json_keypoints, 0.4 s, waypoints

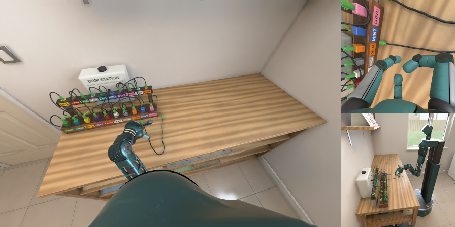R 478 67 78, 51 -16 -85, -81 24 -53, 9, tips 0 0 152, 17 10 112, -17 10 112. Base. Camera 103 -18 645, 62 -15 -77, -24 -97 0
{"arm": {"points": [416.8, 86.2, 179.8, 490.0, 63.7, 86.2, 466.1, 70.7, 70.5], "thumb": [0.0, 0.0, 152.4], "index": [17.0, 9.8, 112.1], "middle": [-16.8, 9.7, 112.5]}, "base": [0.0, 0.0, 0.000]}

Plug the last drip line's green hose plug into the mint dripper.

{"arm": {"points": [484.7, 75.2, 145.9, 559.8, 51.5, 54.1, 536.4, 60.1, 37.6], "index": [17.2, 9.8, 112.0], "middle": [-16.3, 9.8, 113.2]}}
